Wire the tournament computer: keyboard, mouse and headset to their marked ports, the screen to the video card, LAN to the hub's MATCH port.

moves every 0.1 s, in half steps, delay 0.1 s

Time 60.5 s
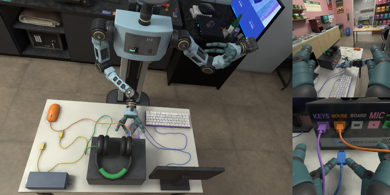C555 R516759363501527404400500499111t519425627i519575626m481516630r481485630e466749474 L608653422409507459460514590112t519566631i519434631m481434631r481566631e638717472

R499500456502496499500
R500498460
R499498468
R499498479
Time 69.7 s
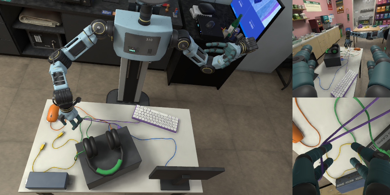C555 R436743360502600494592496460037t518474631i519527631m481527631r481474631e414708434 L608653422409507458460514590112t519566631i519434631m481434631r481566631e637717472

R425568474522444501500
R453576487513464502500
R475568496508480504500t501491501
R485546499
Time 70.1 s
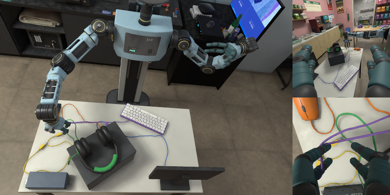C555 R424752355502599511600498495037t518474631i519527631m481527631r481473631e421704425 L608653422409507458460514590112t519566631i519434631m481434631r481566631e637717472

hold
hold
Rt500484501
Rr500501500
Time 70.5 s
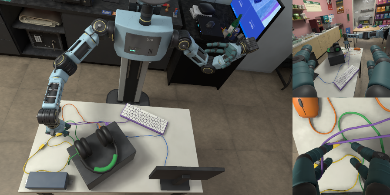C555 R424757355501599513600499498034t519477631i519527631m481527631r481473631e423704425 L608653422409507458460514590112t519566631i519434631m481434631r481566631e638717472

R490506501t500479501i500504500m500504500r500497500
R496504506500510500500t500477500
R501502510500524500500t500477500i500503500r500496500
R510498516500544500500t500478500
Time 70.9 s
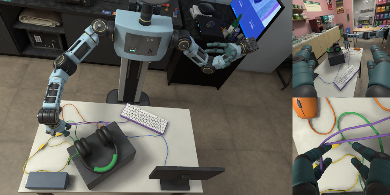C555 R424757355501599512600499495041t519472631i519530631m481530631r481470631e422705425 L608653422409507459460514590112t519566631i519434631m481434631r481566631e638717472

R519494519501558502500t500481500
R528492520500566500500t500491500i500498500m500498500r500502499
R535490519500570500500t500513499i500485497m500485497r500517497
R536490519500572500500t500535492i500463485m500463485r500539485
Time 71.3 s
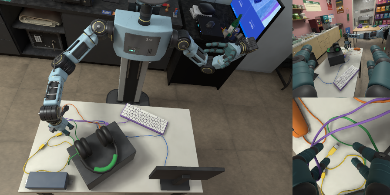C555 R428755358505599511592500460055t518458631i519529631m481530631r481468631e420707428 L607653422409507459460515590112t519566631i519434631m481434631r481566631e637717472

R536488519500572500500t500547481i500449466m500449466r500553466
R534486518502570499500t500496501i500514503m500514503r500487502
R533486516501570497500t500480507i500531511r500472508
R533486514501570497500r500468508
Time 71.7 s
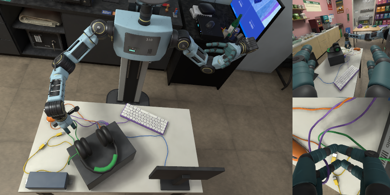C555 R435753361509599508565500424006t518483627i519506624m481510625r481489626e419711431 L608653422409507459460515590112t519566631i519434631m481434631r481566631e637717472

R531486515499572498500r500475503e486502515
R531484515500572500500r500484501e484498514
R529486515500570500500
R529486515501570497500r500497500
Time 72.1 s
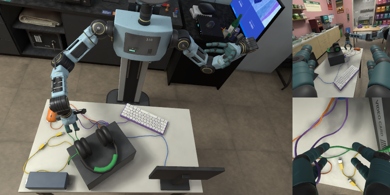C555 R441750363512599502525499403044t518469631i519530631m481530631r481459632e417712434 L608653422409507459460515590112t519566631i519434631m481434631r481566631e637717472

R526484514501570497500r500502500e490500512
R526484514501572497500r500505500e490498512
R524484513499572498500r500507500
R522486513499570498500r500508499
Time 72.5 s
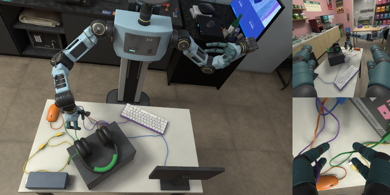C555 R446747365513599497481500402044t518469631i519530631m481530631r481460632e415713437 L608653422409507459460514590112t519566631i519434631m481434631r481566631e638717472

R520486514499566498500r500508499
R517488513500556500500r500507499e496500506
R512490510500542500500r500506500e491490503
R506494506500524500500e492488501
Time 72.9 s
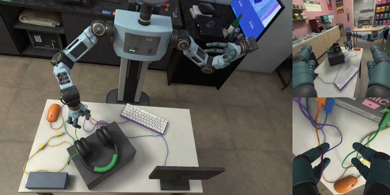C555 R450745367511599492445499417044t518469631i519530631m481530631r481468631e415714438 L608653422409507459460515590112t519566631i519434631m481434631r481566631e637717472

Rr500503500
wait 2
Rr500499500
Rr500499500
hold
Rr500499500
R501498502r500499500
Rr500498500
hold
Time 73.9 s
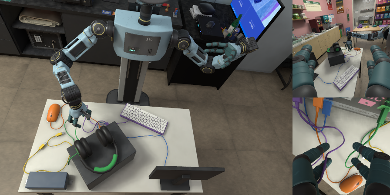C555 R450744367510599491439499421044t518469631i519530631m481530631r481471631e414713439 L608653422409507459460515590112t519566631i519434631m481434631r481566631e637717472

hold
Rr500490500
Rr500479500
hold
Rr500480498
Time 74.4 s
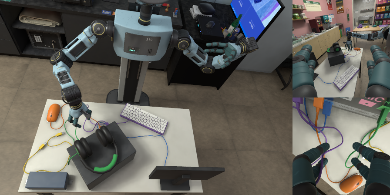C555 R450744367510599491439499421044t518469631i519530631m481530631r481458631e414713439 L608653422409507459460515590112t519566631i519434631m481434631r481566631e637717472

Rr500484498
Rr500487498
Rr500489499
Rr500491499
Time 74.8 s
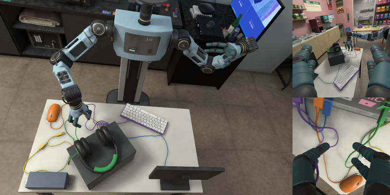C555 R450744367510599491439499421044t518469631i519530631m481530631r481439630e414713439 L608653422409507459460515590112t519566631i519434631m481434631r481566631e637717472

Rr500491498
Rr500491497
Rr500491497
Rr500492497
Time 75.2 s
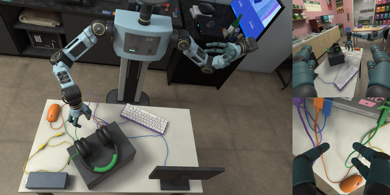C555 R450744367510599491439499421044t518469631i519530631m481530631r481429627e414713439 L608653422409507459460515590112t519566631i519434631m481434631r481566631e637717472

Rr500493497
hold
hold
hold
hold
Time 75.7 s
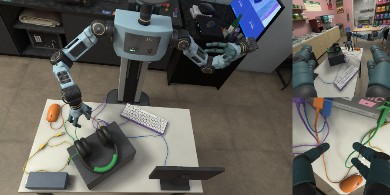C555 R450744367510599491439499421044t518469631i519530631m481530631r481421624e414713439 L608653422409507459460515590112t519566631i519434631m481434631r481566631e637717472

R510494505495502491500t500510500i500490500m500491500r500523507
R525486506488502483500t500512500i500488500m500488500r500525507
R542478510477502472500t500512500i500488500m500488500r500522505
R555470512470502464500t500506500i500494500m500490500r500515501
R563466516466504459500t500506500i500494500m500495500r500513500
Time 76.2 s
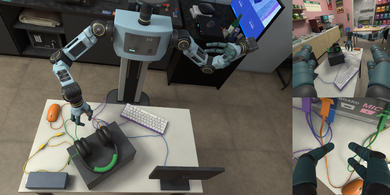C555 R455742368519597484438499421024t518480631i519520631m481520631r481442631e413714442 L608653422409507459460514590112t519566631i519434631m481434631r481566631e637717472

R567466516466504457500m500496500r500513500
R569468516467502455500r500513500
R568472512467502455500r500513500
R566484506467502456500r500512500
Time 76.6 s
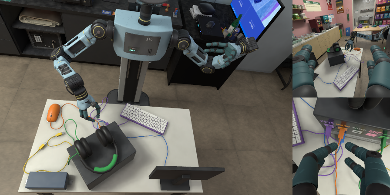C555 R467736370542584464436499423013t518486631i519515631m481515631r481456631e410718452 L608653422409507459460515590112t519566631i519434631m481434631r481566631e637717472

R565496502469502460500r500512500
R558510496473500467500r500512500
R550518491478500474500r500512500
R542522487482500479500r500512500
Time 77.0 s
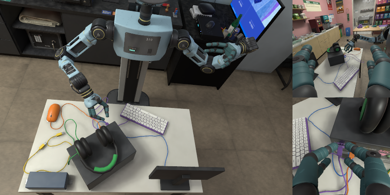C555 R480734370559563450435500424012t518486631i519514631m481514631r481470631e413726461 L608653422409507459460515590112t519566631i519434631m481434631r481566631e637717472

R536522489485500482500r500512500
R523516494t500502499i500496498m500496499r500502499
Rt501500500i500499500m500500501r500505500
Rt500499500m500501500
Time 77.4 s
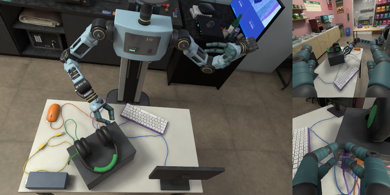C555 R487738367566551445436500424011t518487631i519514631m481513631r481482631e418731464 L608653422409507459460514590112t519566631i519434631m481434631r481566631e637717472

Rt500499500
Ri500501500m500501500
Rr500501500
R505498496499500498500
R511498490
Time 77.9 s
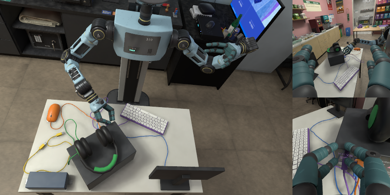C555 R487738367566550444435500424011t518486631i519514631m481514631r481485631e418731464 L608653422409507459460514590112t519566631i519434631m481434631r481566631e637717472

R517500488500502500500
R519500489500506500500
R526500491500508500500
R536500487499508498500
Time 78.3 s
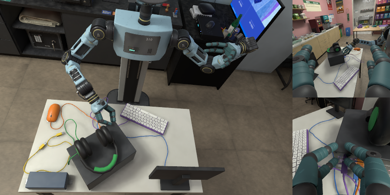C555 R488738365565550443434500425011t518486631i519514631m481513630r481486631e420732462 L607652422409507459460515590112t519566631i519434631m481434631r481566631e637717472

R544500486497508499500
R552498484497510499500m500501502
R555498482497510497500m500502503
R555498480499510496500m500502504
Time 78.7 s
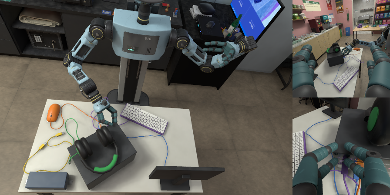C555 R491738365560551439429500430011t518486631i519514631m481513629r481486631e423735460 L606652423409508459460515590112t519566631i519434631m481434631r481566631e637717472

R555498480497508497500
R552498479497508497500m500504505
R552498479496508495500m500506505
R550498478496510495500m500507505
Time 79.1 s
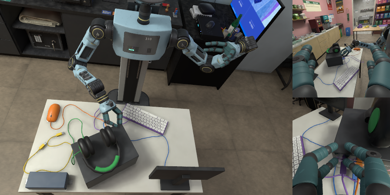C555 R497738363555552435424500435011t518486631i519514631m481510629r481486631e430738458 L607652423409507458460515590112t519566631i519434631m481434631r481566631e637717472

R550498478497510497500m500509505
R549498476497510497500m500509506
R548498474497510497500m500511506
R546498473497510497500m500511506
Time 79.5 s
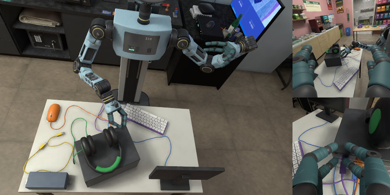C555 R503738362550552431419500441011t518486631i519514631m481510630r481486631e437741457 L607652423409507458460515590112t519566631i519434631m481434631r481566631e637717472

R546500473497510497500m500513505
R544500474497510497500m500514505e538508482
R537500474m500514505
Rm500514505
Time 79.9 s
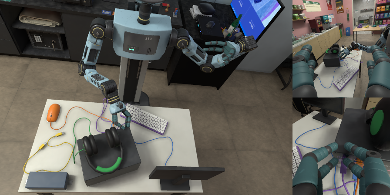C555 R508738360545552427415500448011t518486631i519514631m481511630r481486631e444743455 L606652424409507459460515590112t519566631i519434631m481434631r481566631e637717472

R521500476
Rm500514505
hold
R510500481495498498500m500515505
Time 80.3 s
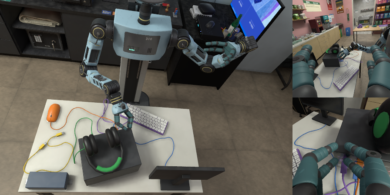C555 R510738359544552427414501449011t518486631i519514631m481512631r481486631e445743454 L607652423409507458460515590112t519566631i519434631m481434631r481566631e638717472

hold
Rm500516505
hold
Rm500517504
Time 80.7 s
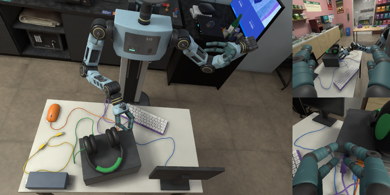C555 R511738359544551426414500449011t518486631i519514631m481512631r481486631e446743454 L608652423409507458460515590112t519566631i519434631m481434631r481566631e638717472

Rm500517504
hold
Rm500517504
Rm500518504
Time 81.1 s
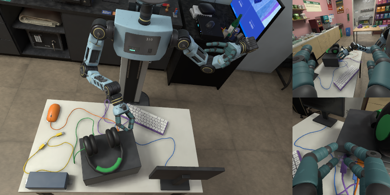C555 R512738358545551426414501448011t518486631i519514631m481512631r481486631e446743454 L608653423409507458460515590112t519566631i519434631m481434631r481566631e638717472

hold
hold
R506500487497504499500
R514500485498508501500m500518503
R522500479498510501500
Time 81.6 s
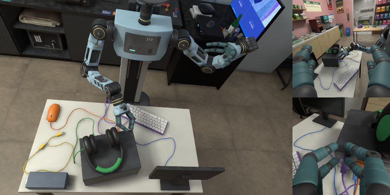C555 R512738358544550426414501449011t518486631i519514631m481513632r481486631e446743453 L608653423409507459460515590112t519566631i519434631m481434631r481566631e638717472

R527500475497510499500
R530500472497508499500
R533500467497508499500
R533500463496508499500m500512504
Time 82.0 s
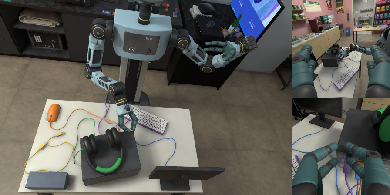C555 R515738357538551423410500456011t518486631i519514631m481518631r481486631e452744452 L607652423409507459460515590112t519566631i519434631m481434631r481566631e637717472

R536500459495508498500m500511504
R536500459495506498500m500510504
R533500463495506498500m500510504
R530500464496506499500m500509505
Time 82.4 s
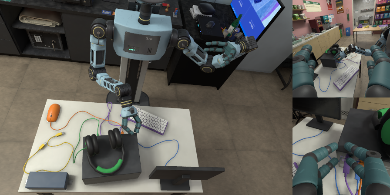C555 R520738353533552421407501462011t518486631i519514631m481518631r481486631e460744450 L607652423409507458460515590112t519566631i519434631m481434631r481566631e638717472

R531500461496506499500m500508505
R531500457495506498500m500507505
R530500459495506498500m500507504
R520500467m500507504
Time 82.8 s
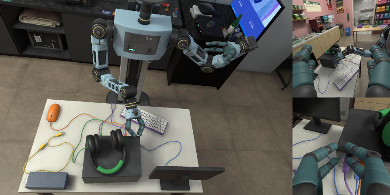C555 R524738350527552419405500468011t518486631i519514631m481516632r481486631e466743448 L608652423409507458460515590112t519566631i519434631m481434631r481566631e638717472

Rm500507503
Rm500506503
Rm500505502
hold
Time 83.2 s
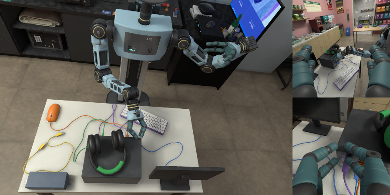C555 R526738349526551418405501470011t518486631i519514631m481516633r481486631e469743447 L608652423409507458460515590112t519566631i519434631m481434631r481566631e638717472

Rm500505502
hold
Rm500504502
Rm500504501
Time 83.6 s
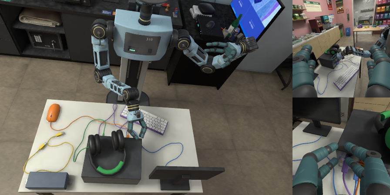C555 R526738348527551418405501469011t518486631i519514631m481516633r481486631e468742447 L608653422409507458460515590112t519566631i519434631m481434631r481566631e638717472

Rm500504501
Rm500504501
Rm500504501
R499500496
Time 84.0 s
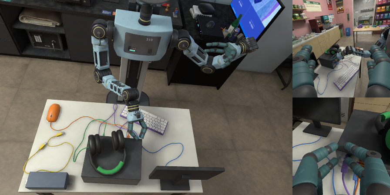C555 R526738347527550418405501469011t518486631i519514631m481515632r481486631e468742447 L608653422409507458460515590112t519566631i519434631m481434631r481566631e638717472

Rm500503501
hold
Rt500499500i500501500m500504500r500499500
R493498511t500495500i500505500m500509500r500495500
R489496527m500510500
R484496544496504499500m500506500
